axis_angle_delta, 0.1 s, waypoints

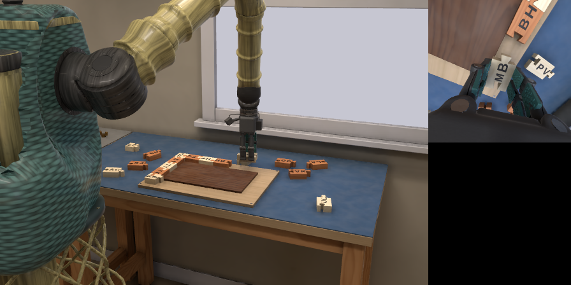R 729 -375 80, 0 0 -100, 100 8 0, 43. Base. Camera -841 -752 678, 90 29 -33, 30 -95 -1

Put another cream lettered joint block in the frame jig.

position: 0.4 3.9 -0.7; rotation: 0.01 0.00 -1.00 9.3; gripper: 3.3
base: 0.0 0.0 0.0
